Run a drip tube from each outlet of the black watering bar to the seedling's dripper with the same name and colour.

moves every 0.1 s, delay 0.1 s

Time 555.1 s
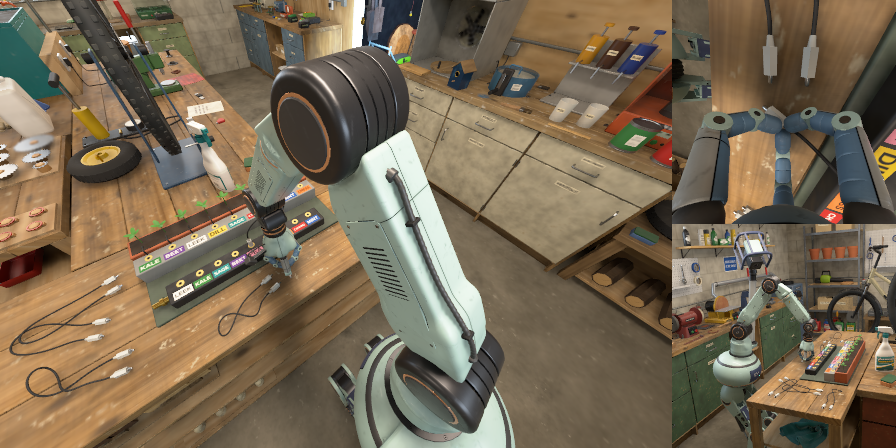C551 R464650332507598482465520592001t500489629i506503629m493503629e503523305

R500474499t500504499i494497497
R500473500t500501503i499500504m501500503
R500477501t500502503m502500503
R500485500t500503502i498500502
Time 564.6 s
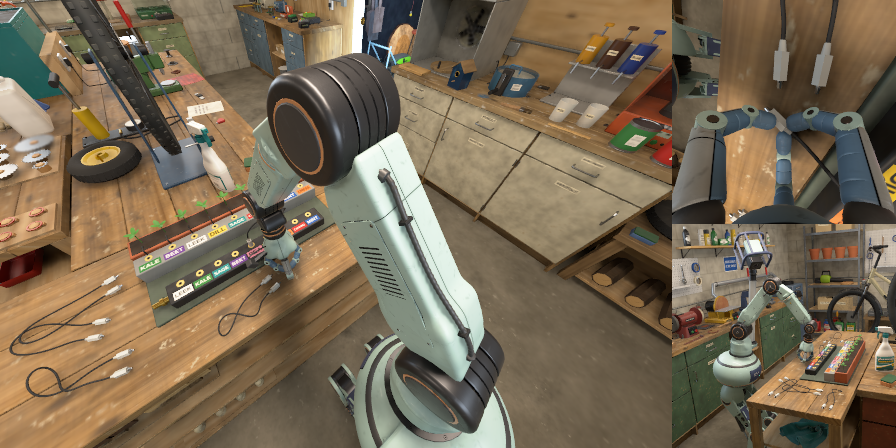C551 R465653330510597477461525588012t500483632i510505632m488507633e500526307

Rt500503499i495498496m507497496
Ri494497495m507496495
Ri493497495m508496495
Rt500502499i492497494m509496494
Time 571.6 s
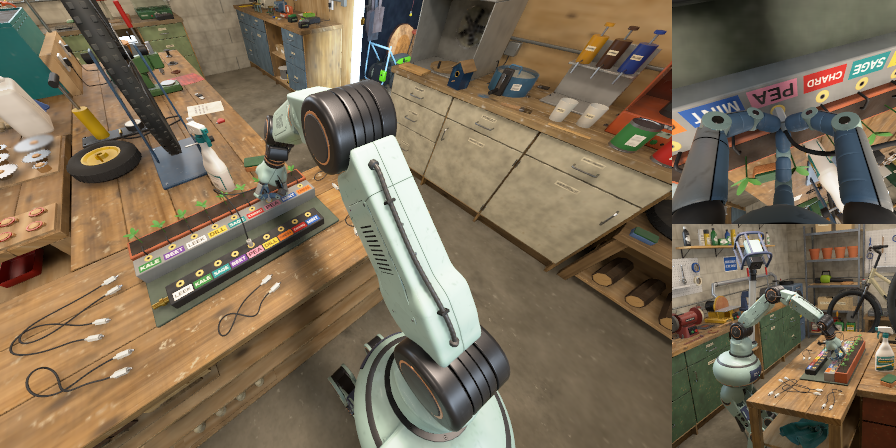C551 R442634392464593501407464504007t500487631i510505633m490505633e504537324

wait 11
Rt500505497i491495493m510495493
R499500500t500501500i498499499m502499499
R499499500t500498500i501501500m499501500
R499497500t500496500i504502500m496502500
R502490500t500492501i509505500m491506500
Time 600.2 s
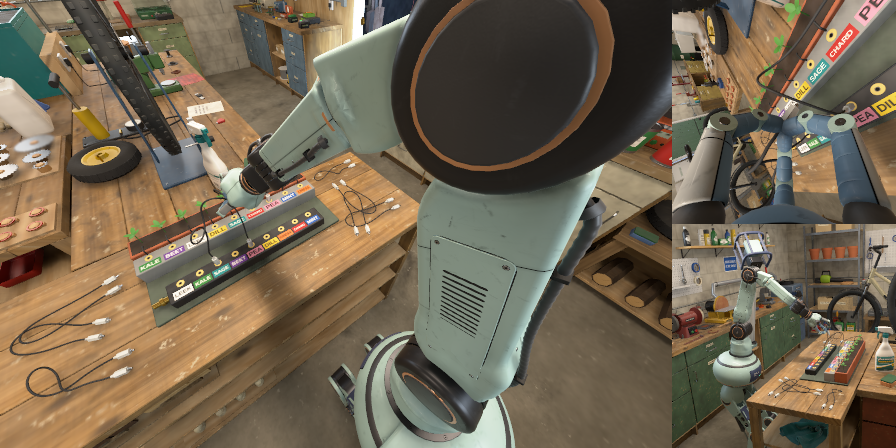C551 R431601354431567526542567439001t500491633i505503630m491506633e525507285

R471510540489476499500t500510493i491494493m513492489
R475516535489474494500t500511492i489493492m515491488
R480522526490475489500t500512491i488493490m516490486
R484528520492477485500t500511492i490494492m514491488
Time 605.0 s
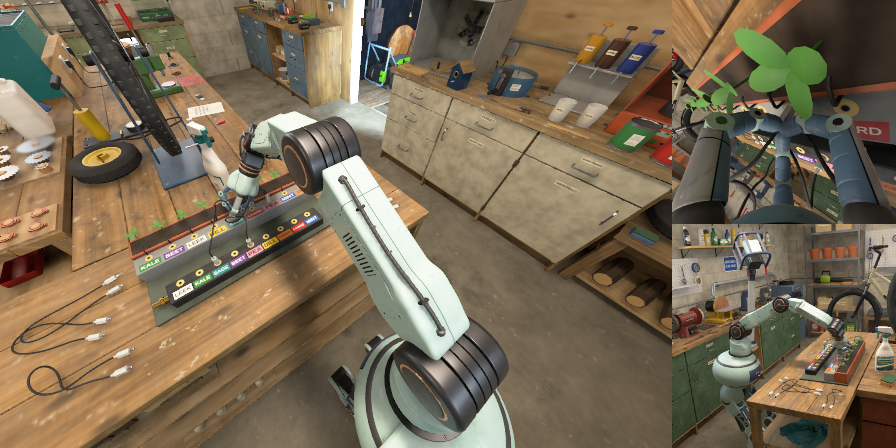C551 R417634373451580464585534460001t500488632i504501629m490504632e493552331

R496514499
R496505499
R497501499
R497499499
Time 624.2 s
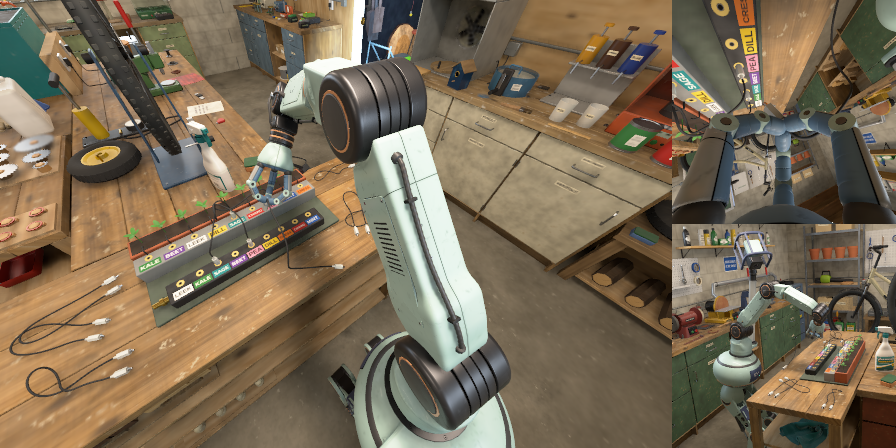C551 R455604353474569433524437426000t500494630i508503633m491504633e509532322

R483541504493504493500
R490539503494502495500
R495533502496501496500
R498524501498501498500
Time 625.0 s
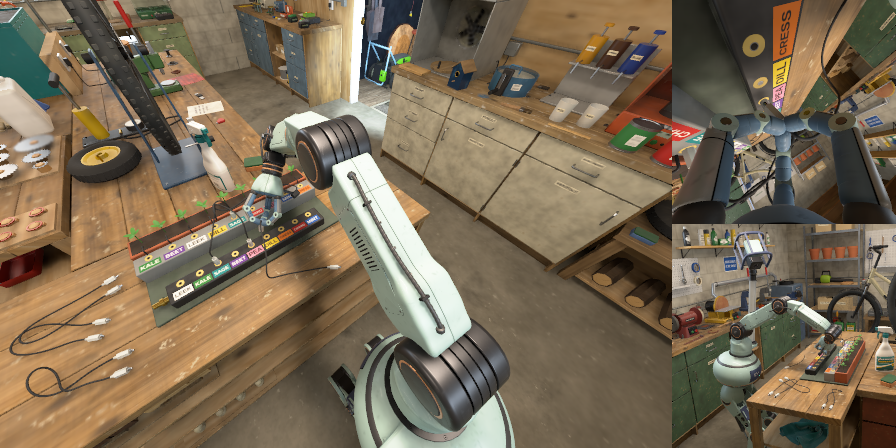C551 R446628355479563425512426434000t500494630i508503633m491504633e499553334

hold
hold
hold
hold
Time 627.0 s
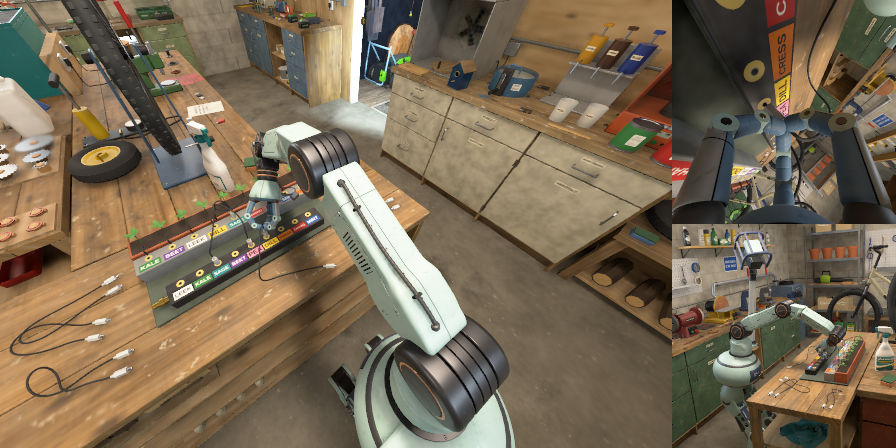C551 R447634354493566425496425434000t500494630i508504633m492504633e495559335

hold
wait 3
R500505500502500500500
R500507500505500500500
R499506499508500499500
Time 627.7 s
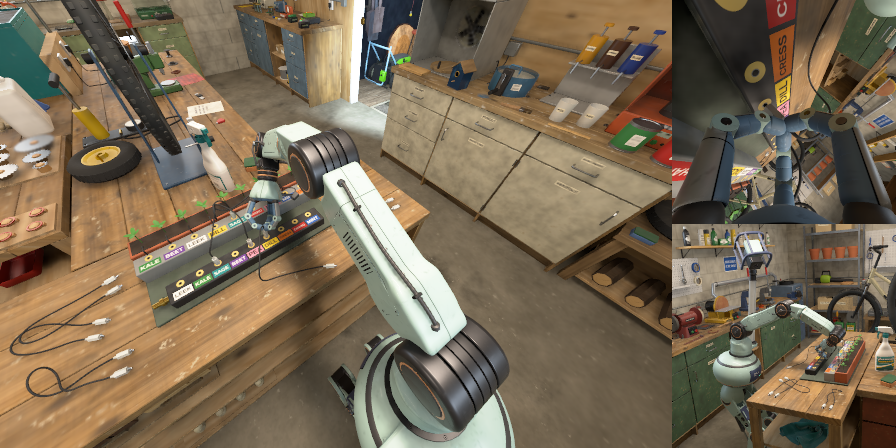C551 R447635354493566426496425434000t500494630i508504633m492504633e495558334

R499504499510500499500
R499503499511500499500
R499503499511500499500
R499503500510500499500
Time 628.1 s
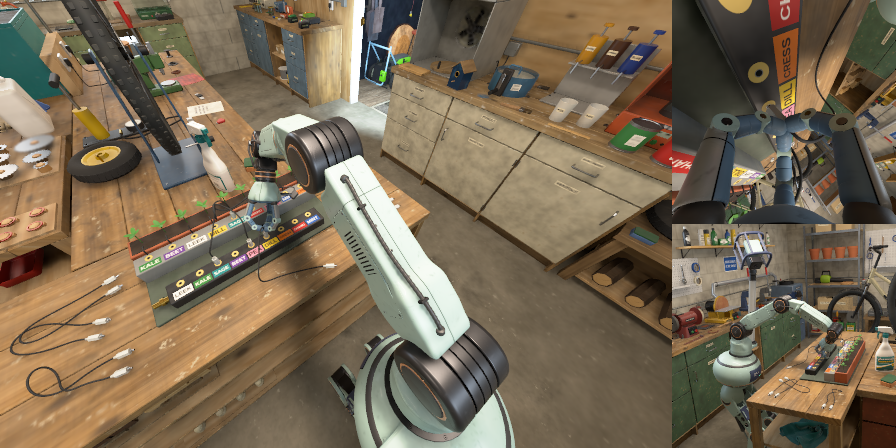C551 R447635354494577437496436423000t500494630i508505633m491505633e496549329

R500503500509500499500
hold
hold
R500503501501500500500
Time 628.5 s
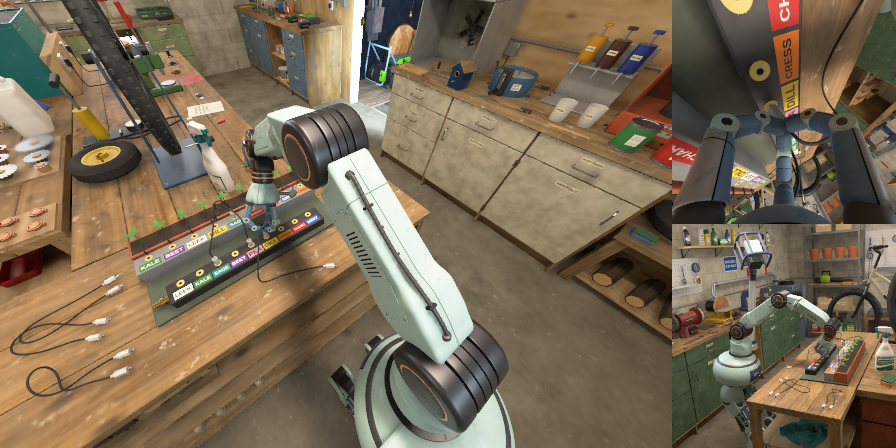C551 R447635354494583444495444417000t500494630i508505633m491505633e496545327

hold
hold
R499506500
R499508500
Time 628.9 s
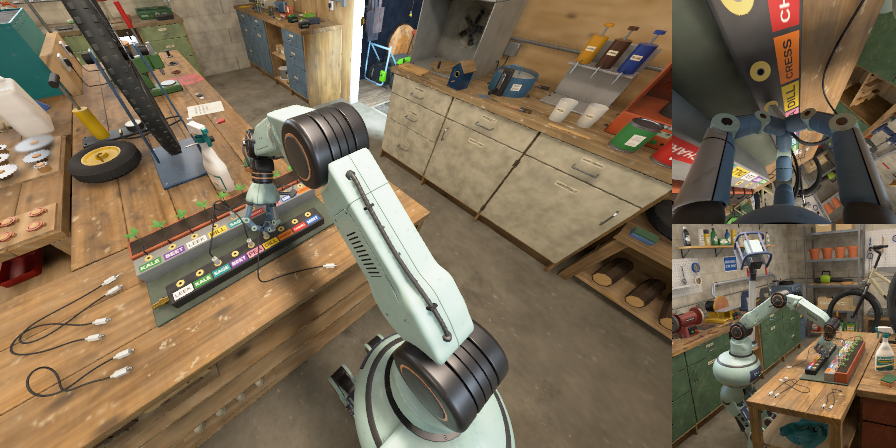C551 R447635354494583445495445417000t500494630i508504633m491505633e496545326

R499511500
R499514501
R500516501500500499500
R500516500
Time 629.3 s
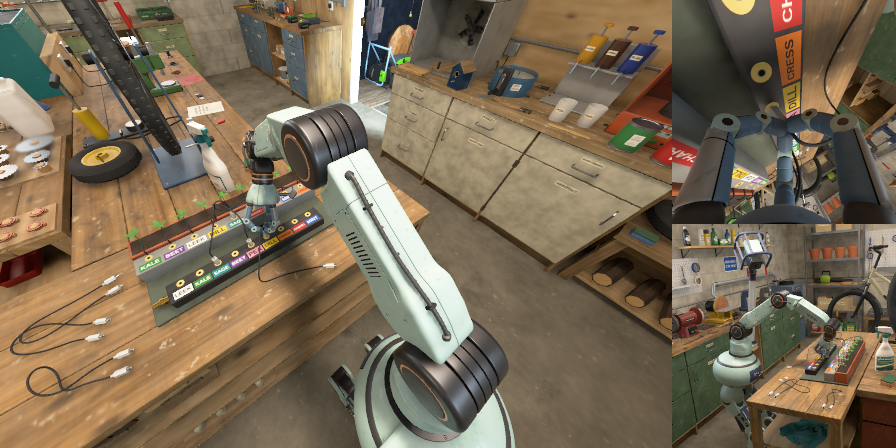C551 R446637355494583445495445417001t500495629i508506633m491506633e496546327

hold
R500511499t500506497
R500505499
R500498499
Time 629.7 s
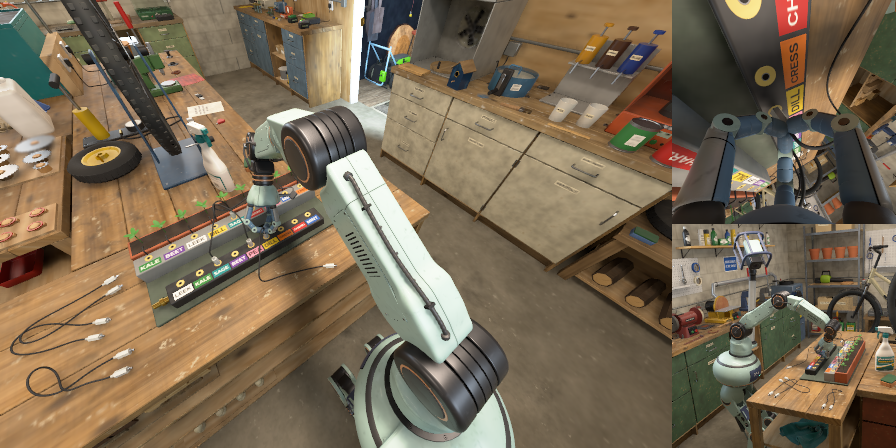C551 R446638355495583445495445417001t500496628i508506632m491507632e496546327

R500495498
R500494499
R500495499
Rt500509494i482491485m516492486
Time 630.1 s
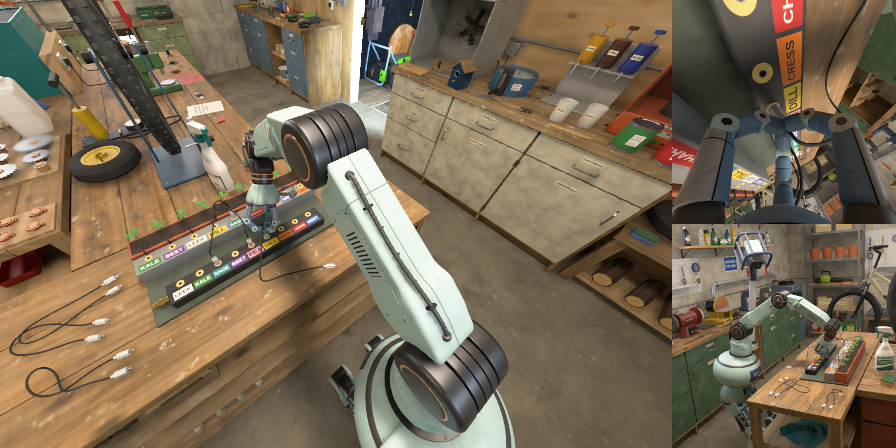C551 R447636354495583445495445417000t500494631i508503634m491504633e496545326

hold
R500498500t500509493m516492486
hold
Rt500510493m517492486
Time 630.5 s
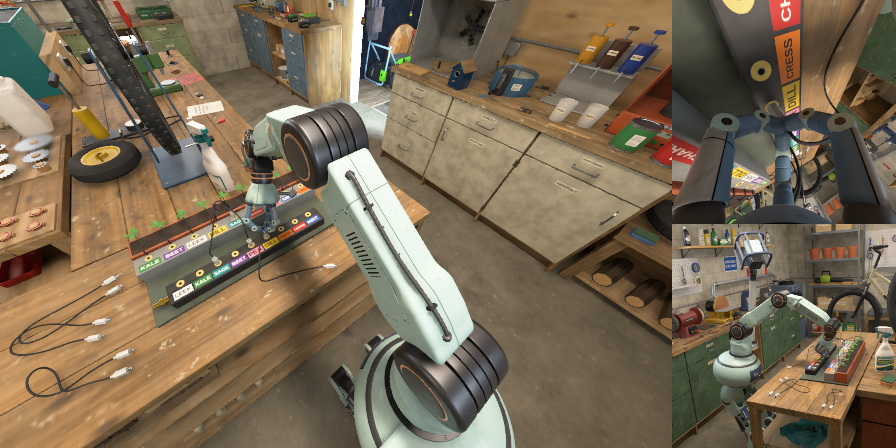C551 R447635354495583445495445417000t500494631i508503634m491503633e496545326

R500501500
R500502500
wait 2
Rt500508494i483491486m516493487
R501501500t500501497i492496491m508497492
R501500500t500491501i504503497m497504497
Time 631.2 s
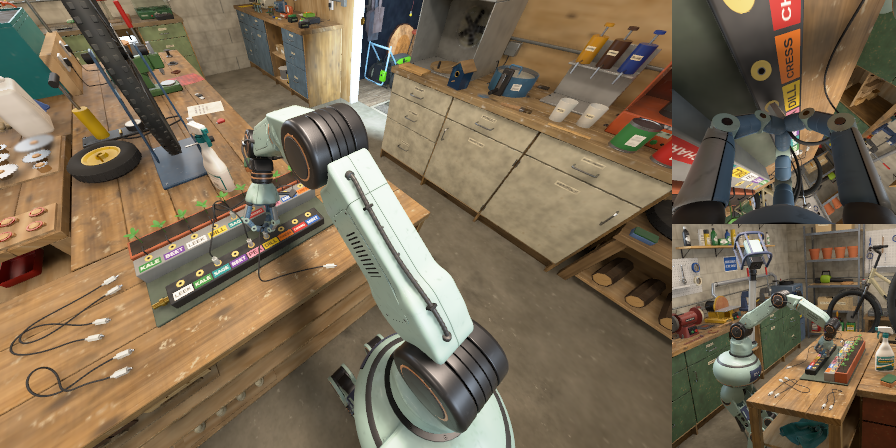C551 R447635354495583445495445417000t500494631i508503634m491503633e496545326

R500498500t500486502i510507498m491507499
R500489501t500487503i511509500m490508501
R500480501t500493501
R500471502i503503501m497502501
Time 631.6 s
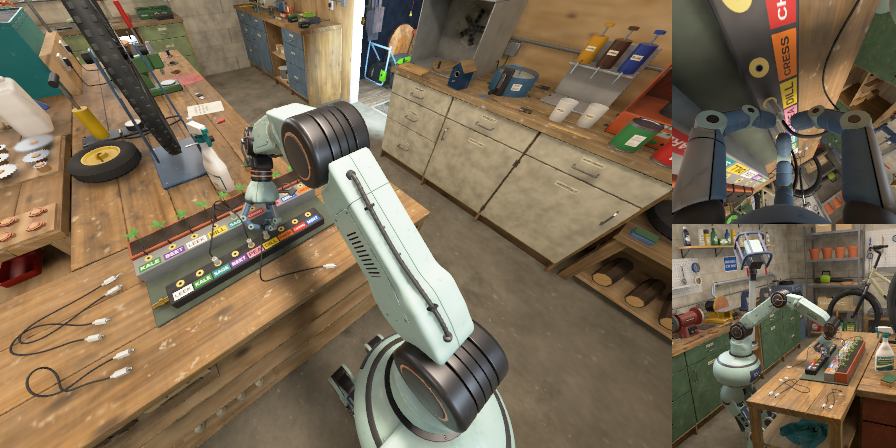C551 R447632354495583445495445417022t500481633i516509632m484509632e497544326

R500465503500501500500i501500500
R501460505502504501500i499499500
R502456508504508503500
R508455513506515505500
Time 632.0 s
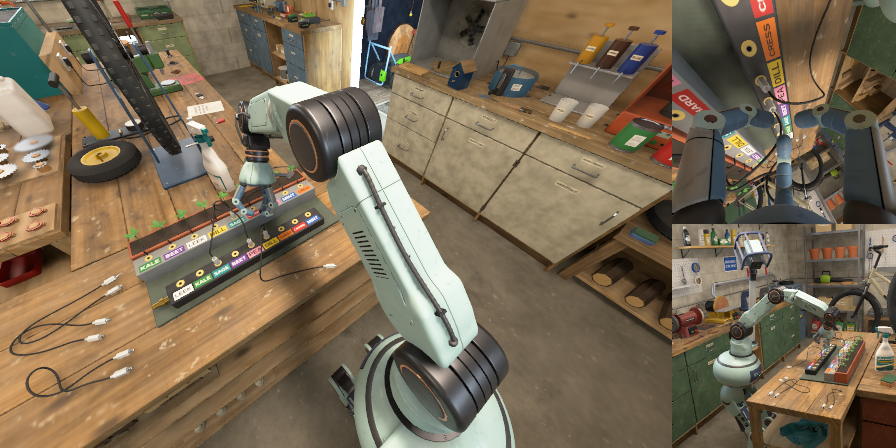C551 R447616356492585447492447416025t500480633i518511632m482510633e500538323

R514456520509521507500
R524464526512523509500
R532476529514521509500
R538488531517519510500
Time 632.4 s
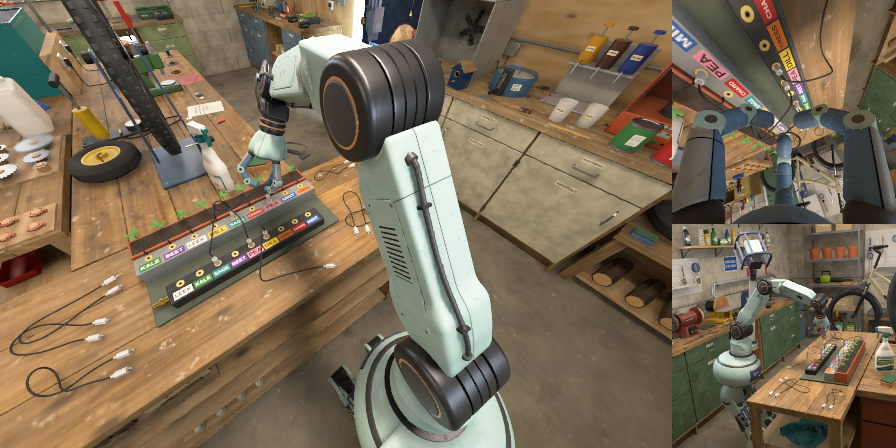C551 R454600366468589467471458414025t500480633i517510632m482510633e512525315

R541498530520516510500
R541504526523512509500
R537507521526509507500
R532508516528507504500
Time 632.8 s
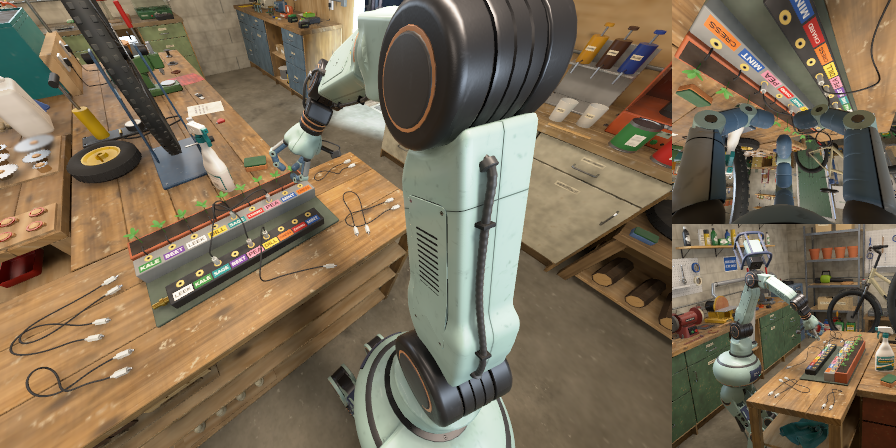C551 R470600379451587503457479412025t500480633i517510632m482510633e525514302

R527507510528506500500
R524506506527507496500
R523506502526508493500
R521506497521510490500
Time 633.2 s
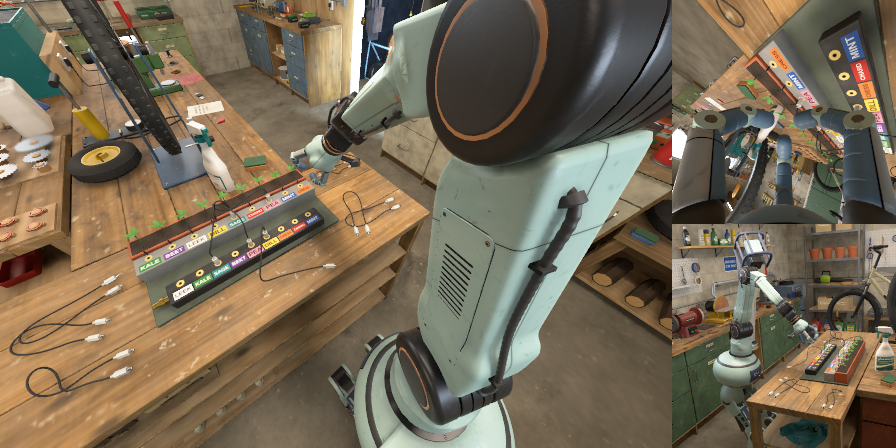C551 R482602385454578542449515416025t500480633i517510632m482510633e531507289

R520507494517513489500
R516507493512513490500
R513510491504511492500
R510511491500509493500e499500499
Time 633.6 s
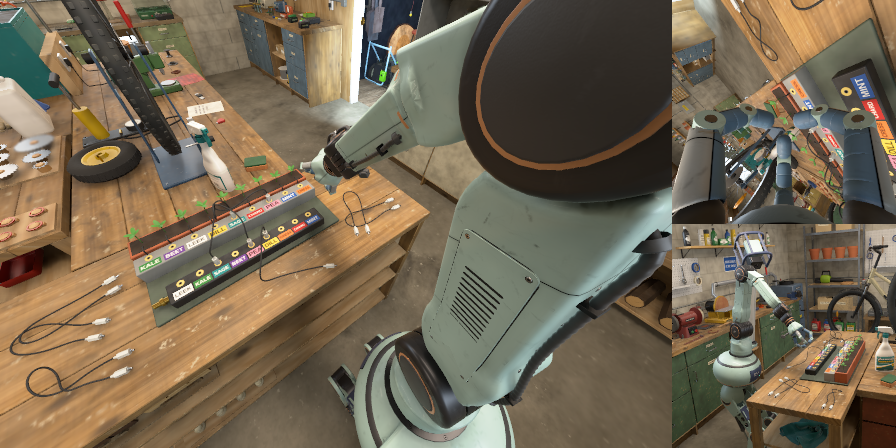C551 R491605383474571565439541432025t500480633i517510632m482510633e533505280

R507510493499509494500
R509513489499510494500
R509506487499511494500
R507519482494516492500
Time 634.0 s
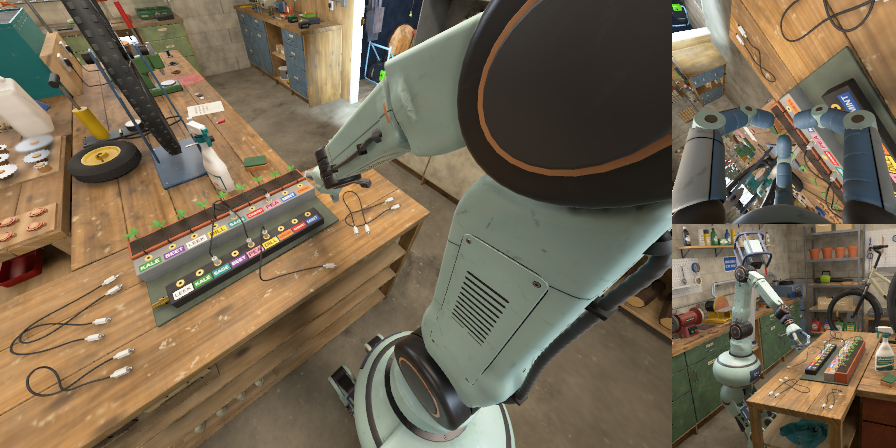C551 R495608380490573568434546440025t500480633i517510632m482510633e532505280

R505529473490521491500
R502532465487524491500
R497532462486525492500
R491532461486525492500
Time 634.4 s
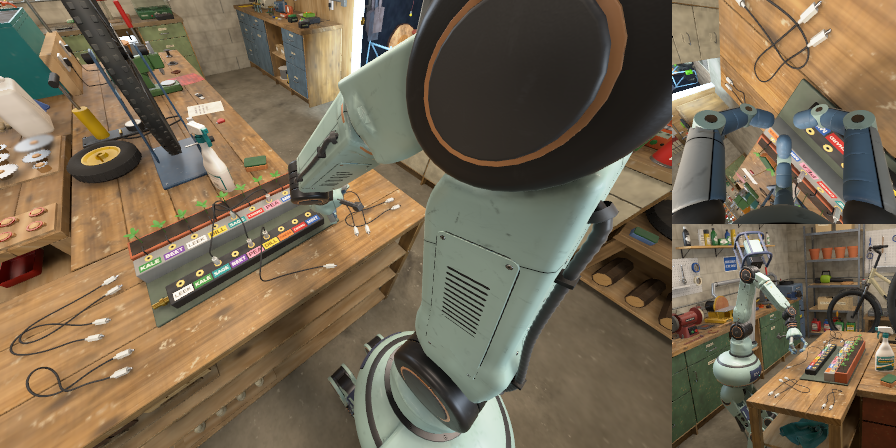C551 R498620367519582554424547456025t500480633i517510632m482510633e527507285

R487532460486524492500
R484531460488524492500
R483529461489524491500
R482527463491523491500
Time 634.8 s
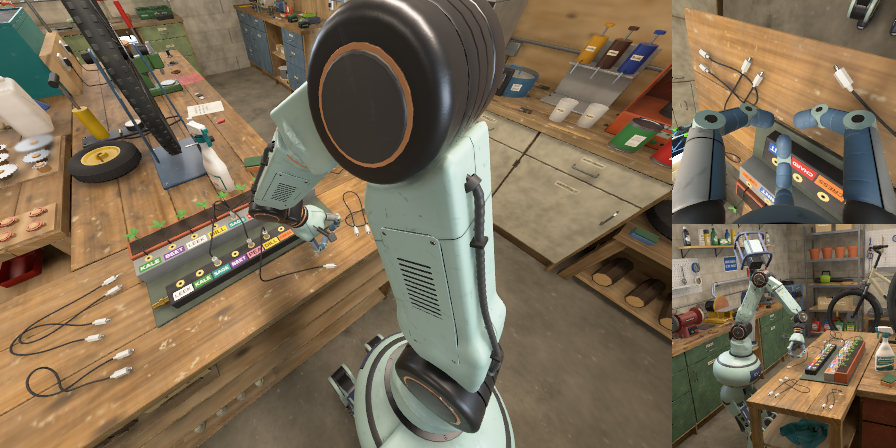C551 R493634348545585527418551476025t500480633i517510632m482510633e512514294

R484524468494520491500
R488518477496514493500
R493511486497508496500
R497505494499504499500
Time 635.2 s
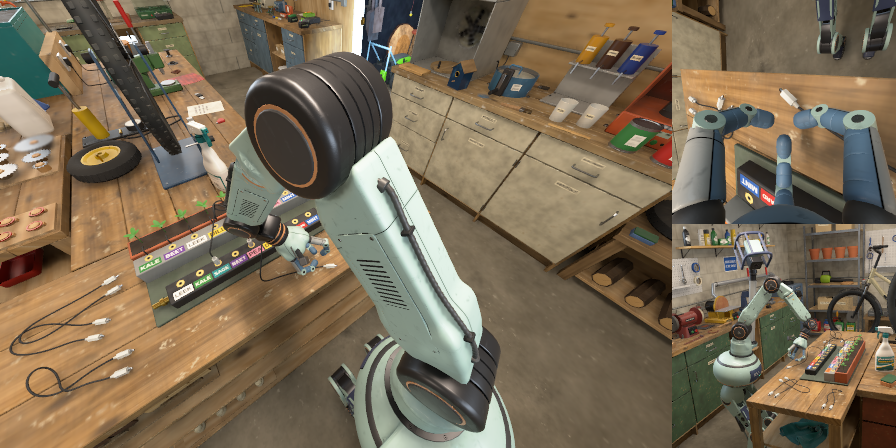C551 R488642335559580507420560492025t500480633i517510632m482510633e498524301

hold
hold
R501501501
R505502501
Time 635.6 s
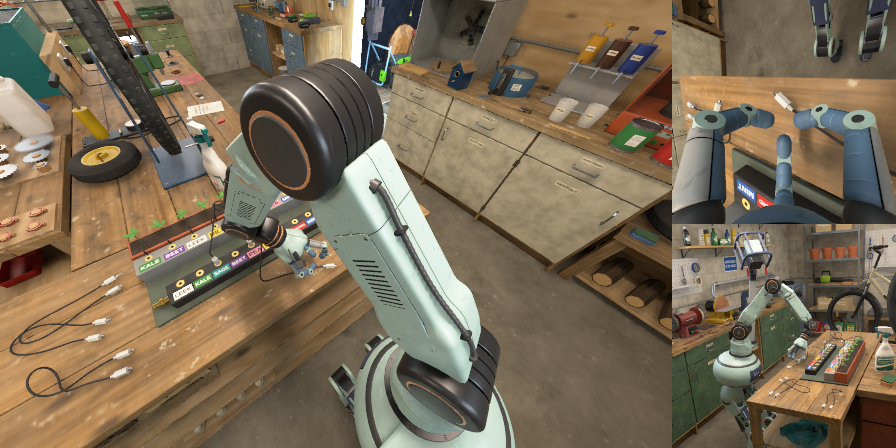C551 R488643334560580505420560493025t500480633i517510632m482510633e496525301

R510505500500501500500
R515509500
R519514500500501501500
R513518501
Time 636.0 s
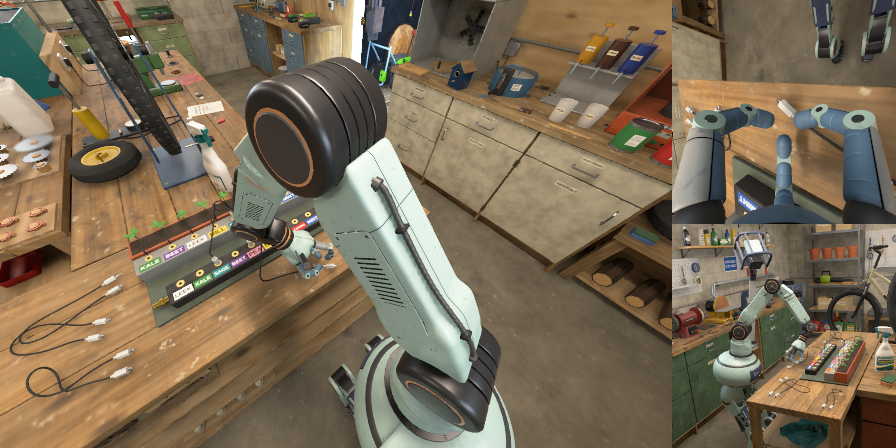C551 R493646334560580505420560494025t500480633i517510632m482510633e497525302

R504519501500501501500
R499515500
R499509500t500505500i496498500m505497500
R499505500
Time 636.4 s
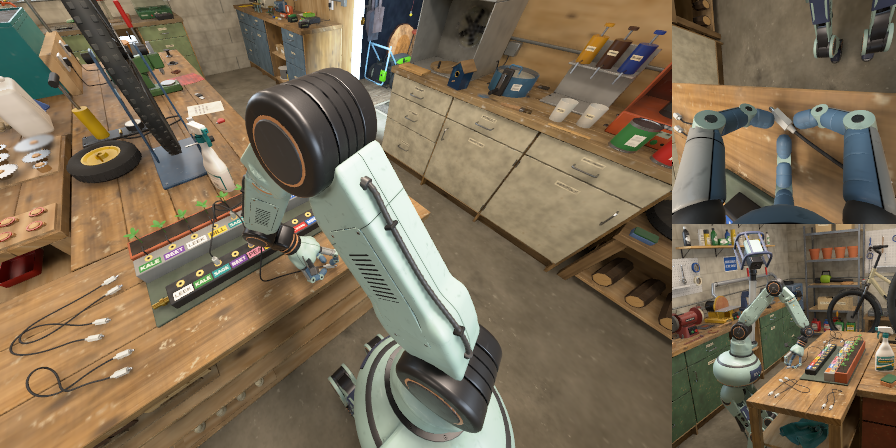C551 R495653334559581504419559495024t500480633i517510632m482510633e495528305

R500504500t500505500i496498500
R501504500t500504500i495499501m505499500
R501504500t500504500m505499500
R501505500t500499500i495500500m505499500
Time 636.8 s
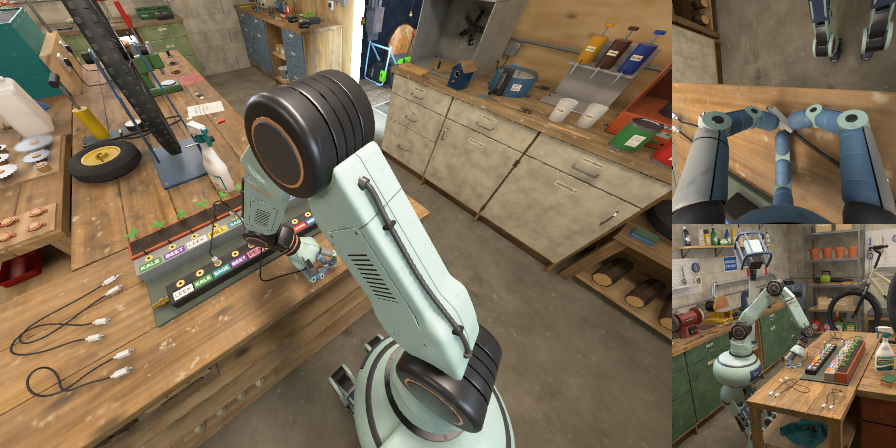C551 R494654335558581504419559495012t500485633i513505633m488506633e494529306

Ri495499500m505499500
R501503500t500502499i496500498m504500498
R502498500t500505498i495500497m505500497
R502490500
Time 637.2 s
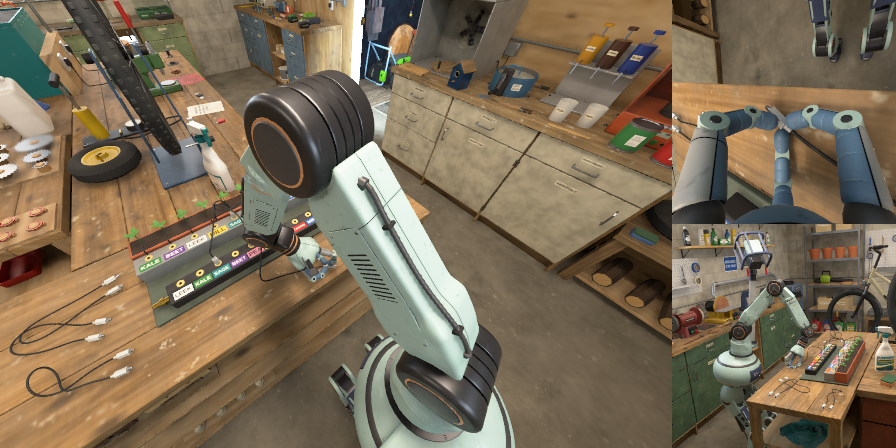C551 R494654334559581504419559495010t500486632i512505633m489505633e495528306

R501480500i495499496m505498496
R500472499t500503499i494497496m506497496
R500469499i493497496m507496496
R500474500t500503498i493496495m508496495
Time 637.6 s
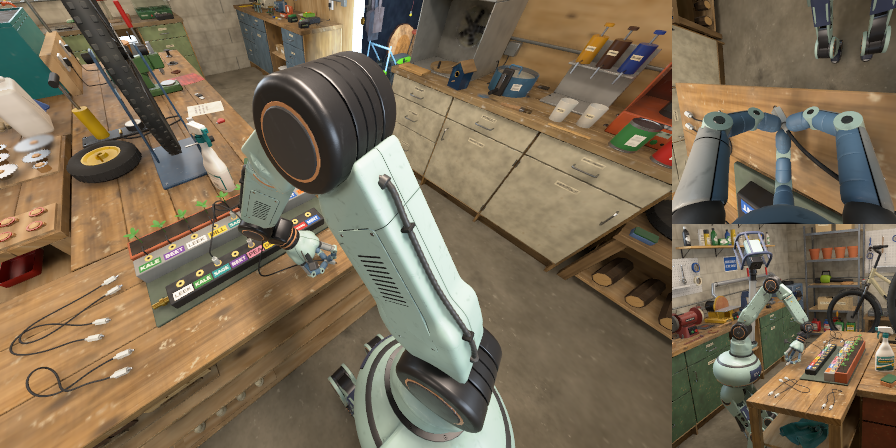C551 R495644334559581504419559495008t500488632i511505632m490505632e498524303

R500483500t500504498i492496495
R500492500t500505497i491496494m509495493
hold
Rt500506496i490495493m510495492
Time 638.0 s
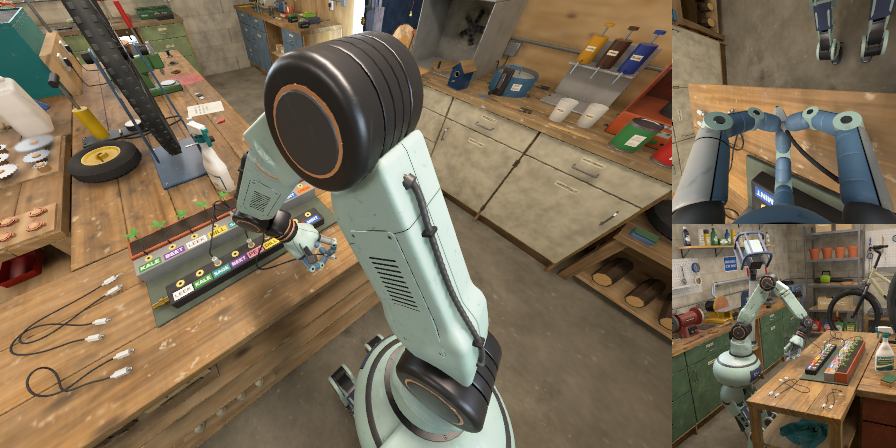C551 R495638334559581504419559495008t500487632i511505632m490505632e503520299

Ri489495492m511494491
hold
Rt500507495i488494491m512494490
R500498500t500508495m513493490
R500492500i487493490m514493489
R499482500502501503500t500509494i486493489m514492488
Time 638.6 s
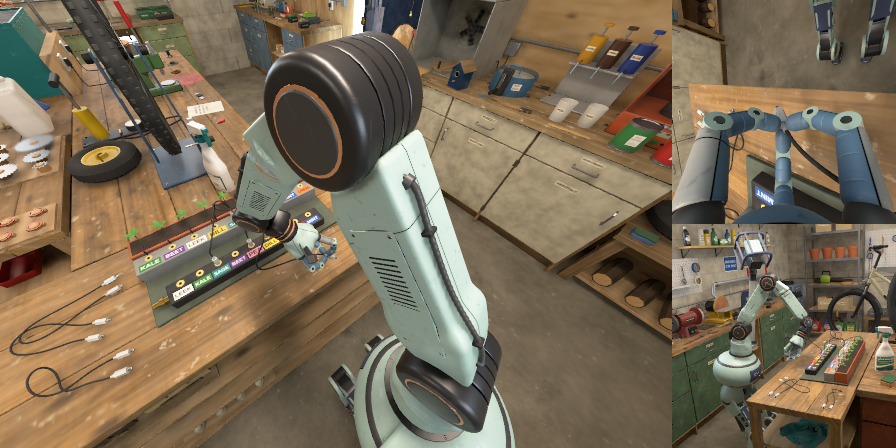C551 R495638334559581504419559495008t500487632i511505632m490505632e503520299

R497470501507504507500
R495461501512507510500i485492488m515492487
R491458502515512512500
R485459504517516514500
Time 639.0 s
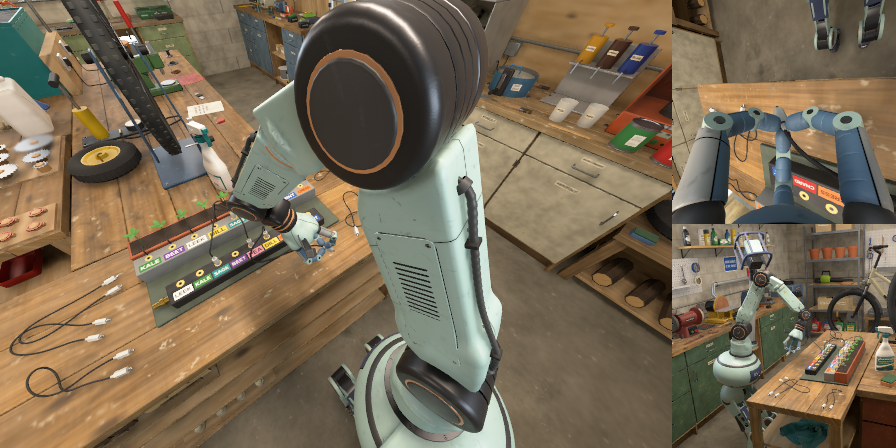C551 R493626335551585509414551505008t500487632i511505632m490505632e512513292

R478463506517518515500
R473468508516518515500
R467472510514519515500
R463477511512518515500
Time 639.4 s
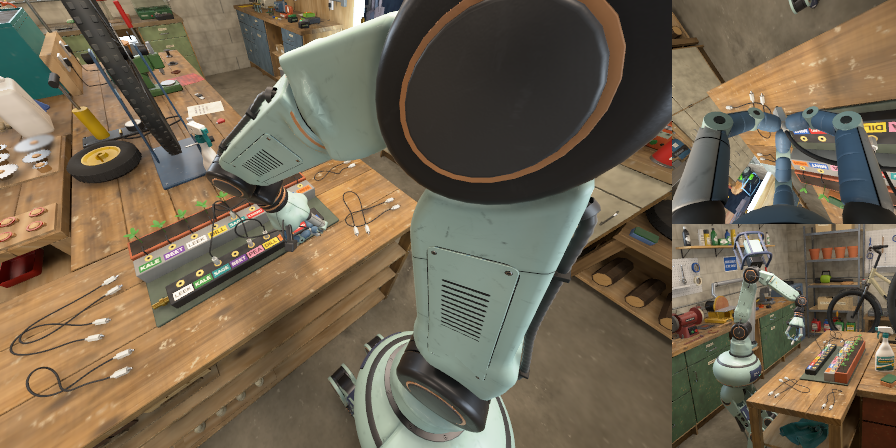C551 R484610338536591520411526538008t500487632i511505632m490505632e523507283

R460483512510517514500
R458489513509516512500
R456494513507515511500
R455497513506514511500
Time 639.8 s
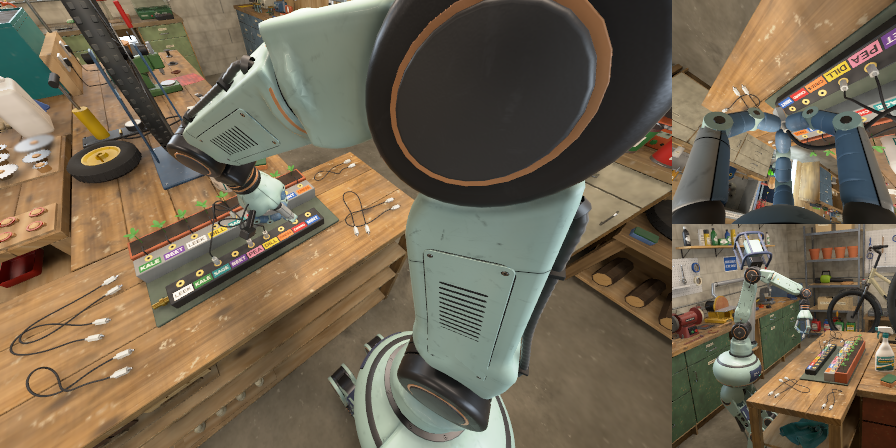C551 R466602343523593527422501563008t500487632i511505632m490505632e519509284

R455498514505514511500
R456500514505514511500
R456501513505515511500
R456501513505515511500t500511493i484492488m516492488
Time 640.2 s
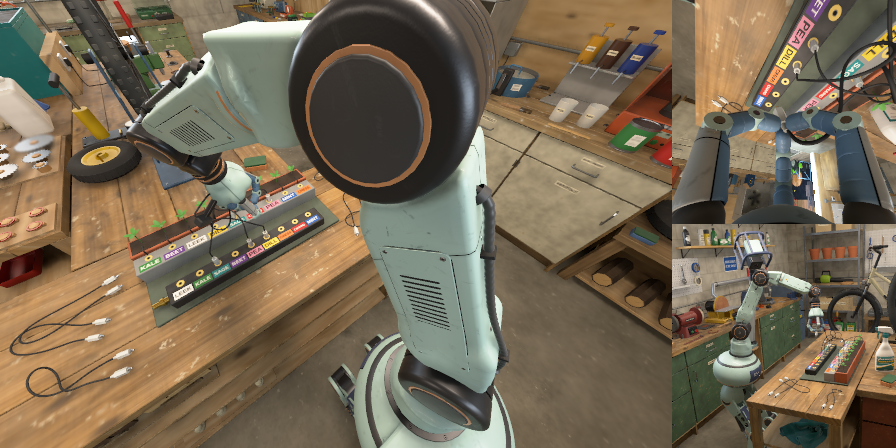C551 R446601349514594530439484578008t500487632i511505632m490505632e509514289

R455500513504514512500
R455501514504515513500
R456504514504516513500
R459509512503516512500
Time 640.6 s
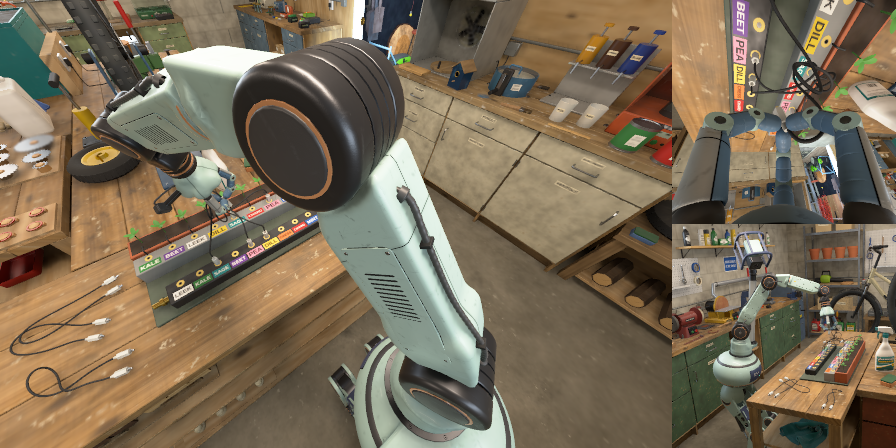C551 R426601355506594534463471588007t500488632i511505633m490505633e497521294

R462515511502517511500t500511492i483491486m517491486
R467522510501518510500
R474530509500516507500
R483533506499512504500
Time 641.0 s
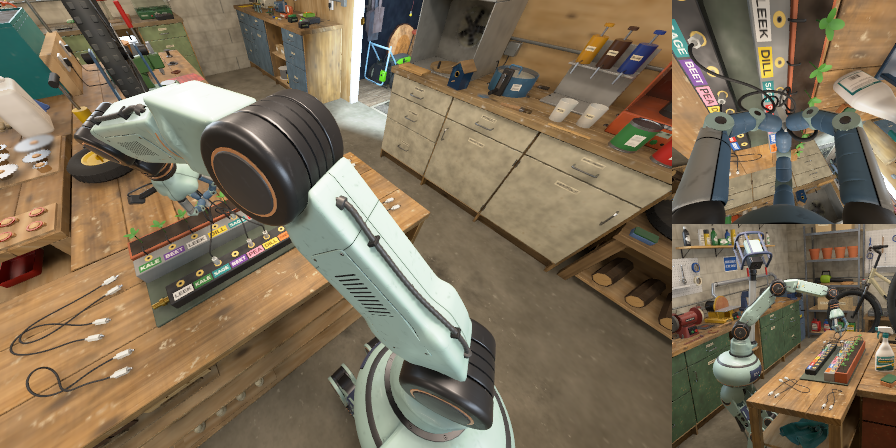C551 R408609360500594535495465594007t500488632i511505633m490505633e483535300

R490531503499507502500
R495526502499503500500
R498518501
R500510500
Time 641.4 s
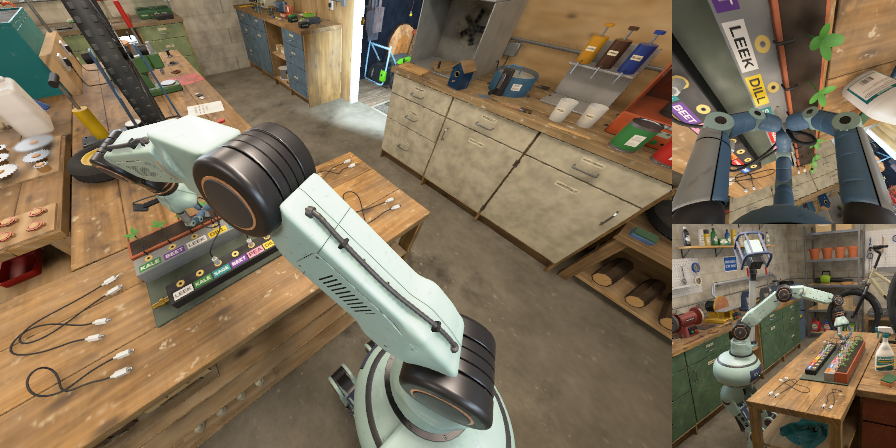C551 R404622362502594533505467594007t500488632i511505633m490505633e478542302

hold
hold
hold
hold
